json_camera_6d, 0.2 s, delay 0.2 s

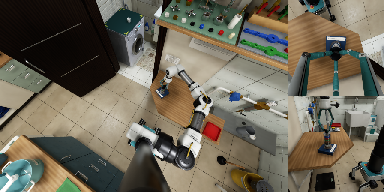R 235 -111 1127, 0 36 93, -14 -93 35, 30, tips 0 -21 198, 19 10 199, -19 11 199. Base. Camera 1977, 0 -36 -93
{"arm": {"position": [0.235, -0.111, 1.127], "rotation": [-0.990, 0.133, -0.049, -0.142, -0.925, 0.352], "gripper": 0.030, "thumb": [0.000, -0.021, 0.198], "index": [0.019, 0.010, 0.199], "middle": [-0.019, 0.011, 0.199]}, "base": [0.000, 0.000, 0.000]}

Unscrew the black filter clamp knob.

{"arm": {"position": [0.234, -0.111, 1.126], "rotation": [-0.894, -0.416, 0.167, 0.449, -0.836, 0.316], "gripper": 0.036, "thumb": [0.000, -0.024, 0.198], "index": [0.021, 0.012, 0.199], "middle": [-0.022, 0.013, 0.199]}, "base": [0.000, 0.000, 0.000]}
